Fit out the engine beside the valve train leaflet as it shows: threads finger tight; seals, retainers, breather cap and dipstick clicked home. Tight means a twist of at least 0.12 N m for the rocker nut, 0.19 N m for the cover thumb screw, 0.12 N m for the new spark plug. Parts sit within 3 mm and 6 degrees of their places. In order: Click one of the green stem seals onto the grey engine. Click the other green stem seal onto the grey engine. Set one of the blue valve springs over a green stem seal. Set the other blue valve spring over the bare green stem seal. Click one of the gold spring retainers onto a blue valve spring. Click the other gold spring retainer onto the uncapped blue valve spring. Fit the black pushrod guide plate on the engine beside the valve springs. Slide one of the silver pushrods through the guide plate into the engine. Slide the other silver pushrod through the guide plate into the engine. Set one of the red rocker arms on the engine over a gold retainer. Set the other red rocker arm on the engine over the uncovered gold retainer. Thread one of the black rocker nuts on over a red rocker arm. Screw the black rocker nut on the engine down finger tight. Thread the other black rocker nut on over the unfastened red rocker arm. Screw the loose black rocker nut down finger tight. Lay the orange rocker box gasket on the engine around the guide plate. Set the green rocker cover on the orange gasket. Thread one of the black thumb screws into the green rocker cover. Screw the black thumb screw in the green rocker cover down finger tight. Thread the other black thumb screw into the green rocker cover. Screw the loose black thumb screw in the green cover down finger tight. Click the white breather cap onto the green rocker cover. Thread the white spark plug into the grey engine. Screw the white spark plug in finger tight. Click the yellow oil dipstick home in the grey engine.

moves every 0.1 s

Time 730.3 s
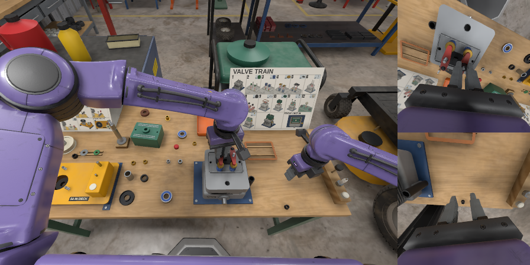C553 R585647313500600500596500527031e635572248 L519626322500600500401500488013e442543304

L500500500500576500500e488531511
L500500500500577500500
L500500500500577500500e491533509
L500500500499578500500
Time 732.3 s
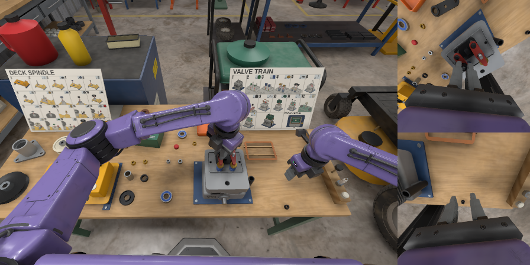C553 R585647313500600500596500527031e635572249 L519626322499600500561500421013e438588308

L501500501500554499500
L501500501500532499500
hold
hold
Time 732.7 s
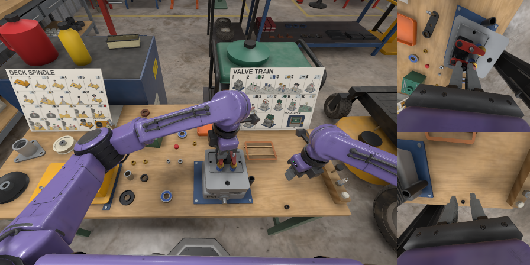C553 R585647313500600500596500527031e635572249 L519626322500600500518500402013e440593307

L500500501500501500500
hold
hold
L500500501500499500511
hold
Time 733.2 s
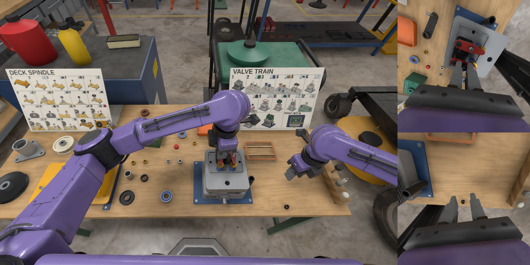C553 R585647313500600500596500527031e635572249 L519626323500600500517500401022e440593307

hold
L501500499
L500499498500496500500
L500499499500477500500e498493502
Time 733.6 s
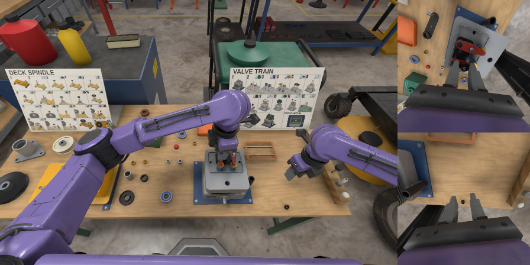C553 R585647313500600500596500527031e635572248 L519626322500600500518500402024e440593307

L500500500500454500500
L500500500500436500500e495477506
L500500500500427500500e494475506
L500499500500424500500
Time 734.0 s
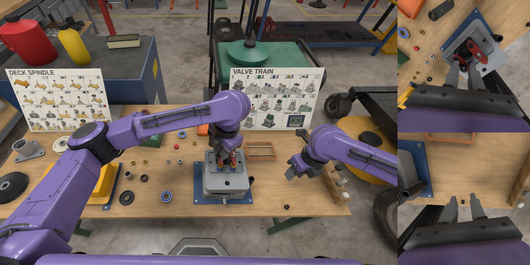C553 R585647313500600500596500527031e635572248 L519626322500600500568500427024e438587308

L500499500500423500500e494474504
L500499500500423500500
L499500500500423500500e497473503
L499500500500423500500e496474502
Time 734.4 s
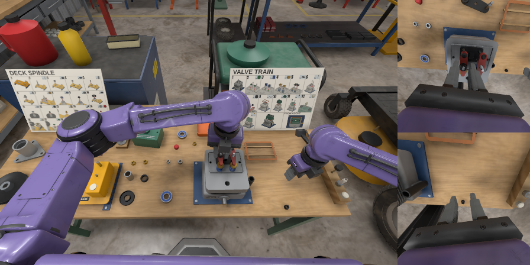C553 R585647313500600500596500527031e635572249 L519626322500600500600500501024e437579309

L499500500500423500500
Re500499500 L500499500500423500500e499473501
L500500500500422500500
L500500500500422500500e501473499
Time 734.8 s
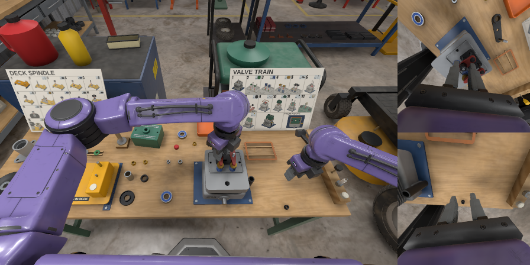C553 R585648313500600500596500527031e635572249 L519626322500600500566500575024e436570310

L500500500500422500500
L500500500500423500500e502472497
L500499500500423500500e502472496
L500499500500423500500
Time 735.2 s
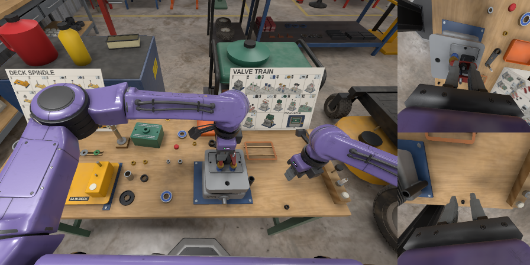C553 R585647313500600500596500527031e635572248 L519626322500600500489500599024e437561309

L500499500500423500500e506473495
L500499500500422500500
L500500500500422500500e508473493
L500500500500422500500
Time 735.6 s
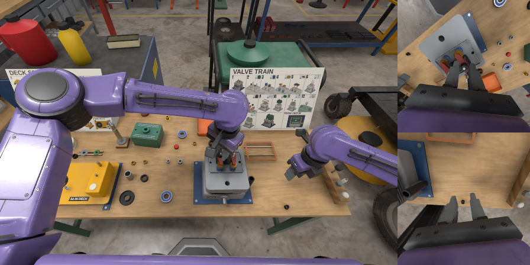C553 R585647313500600500596500527031e635572248 L519626322499600500418500558024e439551307

L499500500500423500500e509472490
L499499500500423500500
L499499500500425500500e511472488
L500499500500434500500
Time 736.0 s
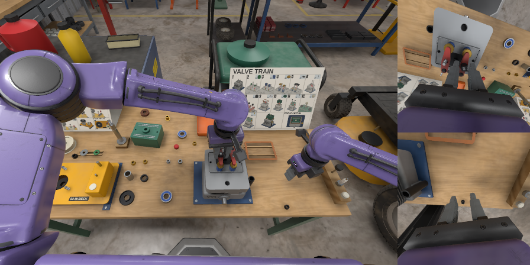C553 R585647313500600500596500527031e635572248 L519626322499600500402499478024e443542304

L500500500500447500500e509482491
L500500501500466500500
hold
hold
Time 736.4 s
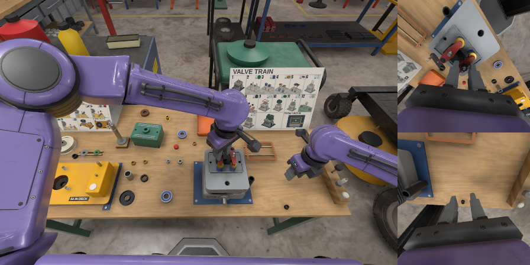C553 R585647313500600500596500527031e635572248 L519626322500600499423499437024e445538301

L499499500501498500476
hold
hold
hold
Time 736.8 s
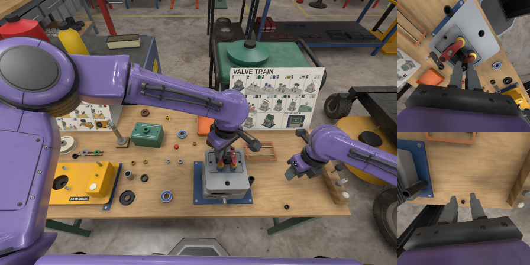C553 R585647313500600500596500527031e635572248 L519626322499600500424500435013e446537301

L501500500500502499500
L501500500500508499500
L501500500500518500500
L501500500500537500500e492516508
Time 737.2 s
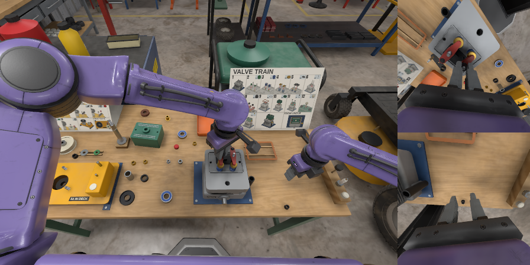C553 R585647313500600500596500527031e635572248 L519626322500600500417500444013e445538302

L501500500500555500500
L501500500500568500500e486529513
L501500500499575500500
L500500500499577500500e487532512
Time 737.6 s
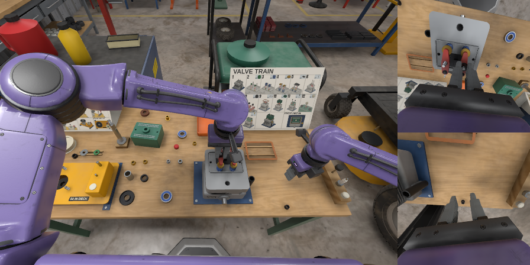C553 R585647313500600500596500527031e635572248 L519626322499600500401499511013e442545305

L500500500499578500500
L500500500499577499500e489534510
L500500500500577499500
L500500500500577499500e492532507
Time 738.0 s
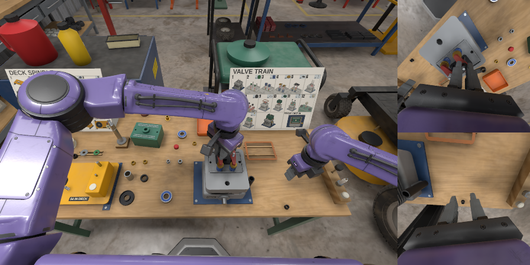C553 R585647313500600500596500527031e635572248 L519626322500600500442500581013e438554308

L500500500500578499500
L500500500500578500500e497532505
L500500500500577500500
L500500500500577500500e499532503
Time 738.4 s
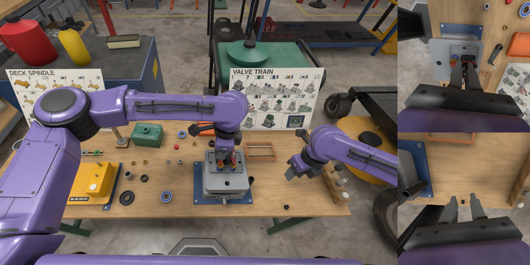C553 R585648313500600500596500527031e635572248 L519627322500600500521500598013e436564309

L500500501500577500500
L500500501500578500500e500529501
Re500503500 L500500501500578500500e500529500
L500500501500577499500
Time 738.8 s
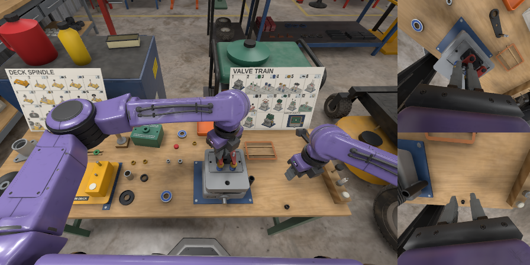C553 R585647313500600500596500527031e635572248 L519626322499600500587501549013e436572310

L500500501500577499500e501530498
L500500501500577499500
L500500501500578500500e503530496
L500500501500578500500
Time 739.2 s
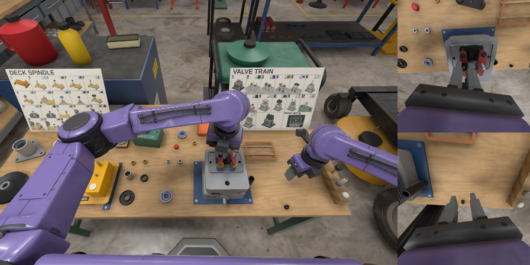C553 R585647313500600500596500527031e635572249 L519626322500600500595500468013e437581309

L501500501500574500500e506528495
L501500501500554499500
L501500501500532499500
hold
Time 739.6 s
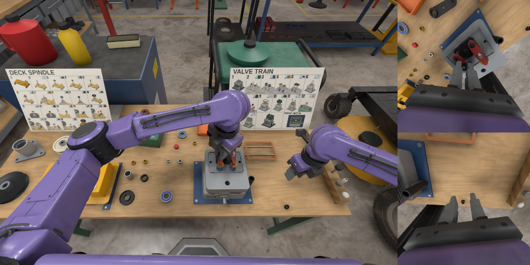C553 R585647313500600500596500527031e635572249 L519626322500600500564500423013e438588308

hold
hold
hold
L500500501500500500511
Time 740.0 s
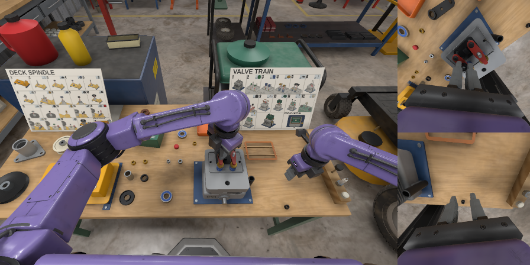C553 R585647313500600500596500527031e635572249 L519626322500600500562500421013e438588308

hold
hold
hold
R500500498 L500498499
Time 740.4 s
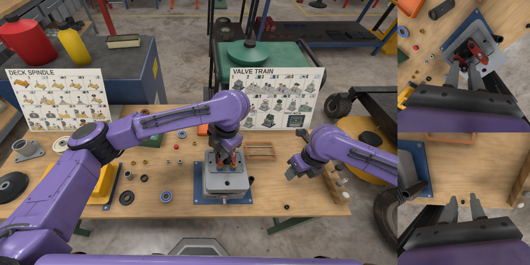C553 R585647313500600500596500527031e635572248 L519626323500600500562500421024e438588308

R500504493 L500489499500498500500
R500510486 L498480501500495500500
R500518474 L492476508500488500500
R501525464 L483479515500480500526e486479503
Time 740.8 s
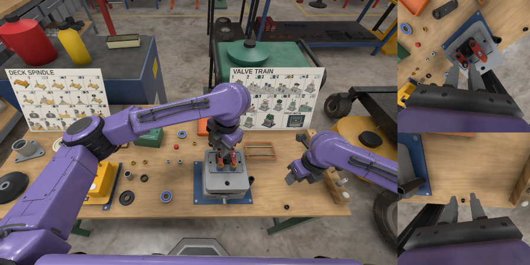C553 R585650308500600500596500527031e635573246 L518621324500600500567500426029e437584309

R501531456 L470489528500470500500e475487500
R501534455 L458500538500461500500e468493498
R500534463 L450512546500453500500e463500495
R500532474 L447521549500448500500e464501494
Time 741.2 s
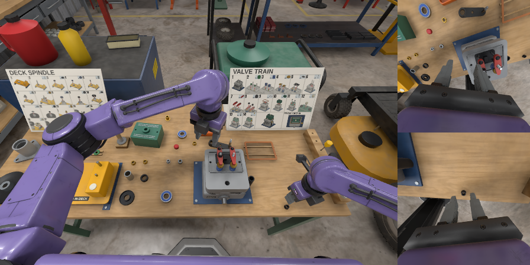C553 R585661296500600500596500527031e636575236 L506621335500600500592500460050e429581309

R500525486 L447529549500446500500e466506492
R500519494 L449534548500445500500e472508492
R500512498 L450539546500448501500e478512492
R500508499 L452542544500451501500e483515492
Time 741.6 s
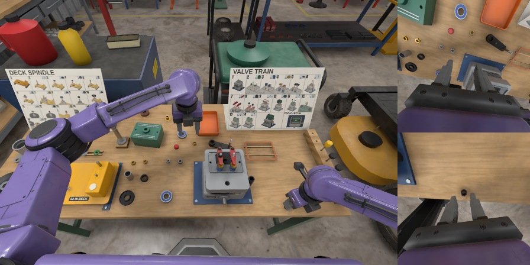C553 R586667293500600500596500527031e636576236 L490631350500600499599500517050e419583306

L453544542501456501500
L456543539501460500500
L464536532501465500500
L474527523501472500500
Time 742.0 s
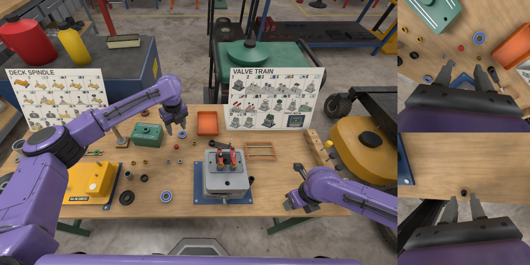C553 R586668293500600500596500527031e636576236 L476644362500600499582500557050e416587304

L485516514501481500500
hold
hold
hold
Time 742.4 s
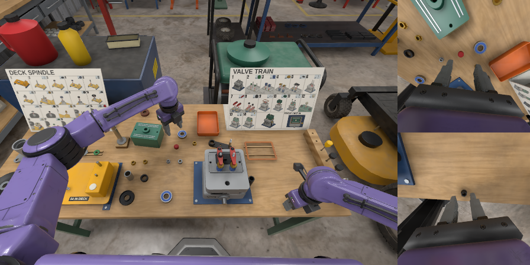C553 R586668293500600500596500527031e636576236 L474647364500600500574500567050e415588304

hold
R500504501500502500500
R501510502500505500500
R501516502500506500500
R501520502500505500500
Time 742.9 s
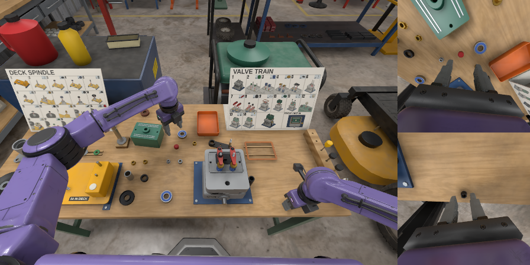C553 R586670293500600500597500523031e636576238 L474647364500600500574500567050e416588304

R500518501
R500513500
R500507500
hold
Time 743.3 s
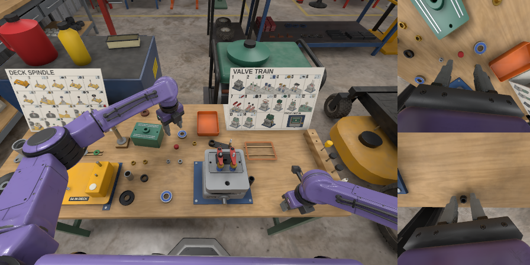C553 R586675293500600500598500521031e635576242 L474647364500600500574500567050e415588304

hold
R500500500500500500469
hold
hold
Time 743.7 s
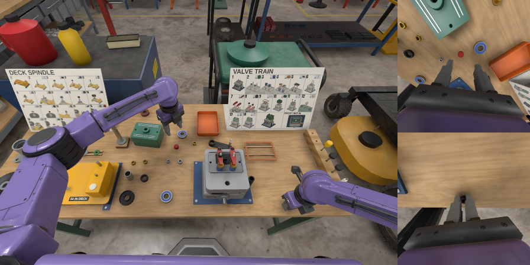C553 R586675293500600500598500521013e635576242 L474647364500600500574500567050e415588304

hold
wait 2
R499490500500498500500
R497478501500495500500
R489464505500489500500
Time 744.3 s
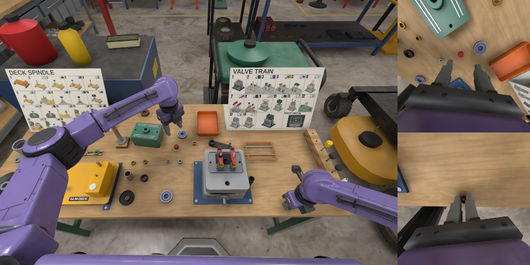C553 R586673294500600500597500522013e635576240 L474647364500600500574500567050e415588303

R480456510500483500500
R471453515500478500500
R465454518500476499500
R463457520500475499500
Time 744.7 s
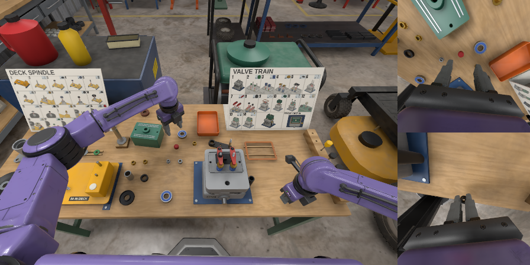C553 R578659298500600500591500541013e635575243 L474647364500600500574500567050e415588304

R462459519499475500500
R463462519499474500500
R465465518500474500500e490488541
R467467517500474500500 Le501503500
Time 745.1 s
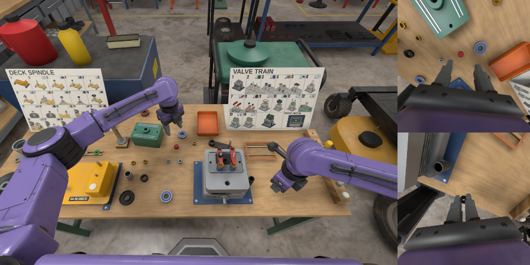C553 R567647304501600500576499565013e633570257 L474647364500600500574500567050e416588304

R468469516500475501500
R469469516500475501500
R469470516500475501500
R469469516500475500500
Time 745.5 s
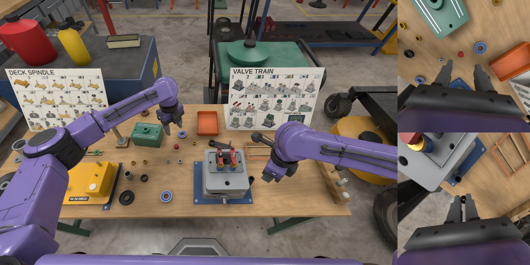C553 R557637308500600500556500583013e628566267 L474647364500600500574500567050e416589303

R468469517500475500500
R466467517500475500500
R465466518500475500500
R463465519500474500500
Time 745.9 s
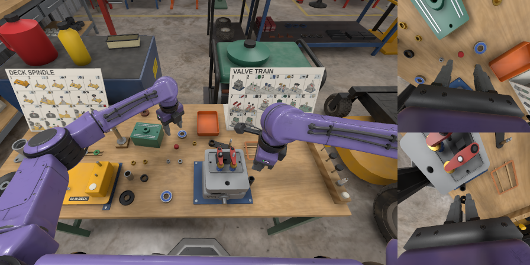C553 R547627314500600500531500595013e621560278 L474647364500600500574500567050e416589303

R462466519500474500500
R462470519500475501500
R465477518500476501500
R472490514500479501500
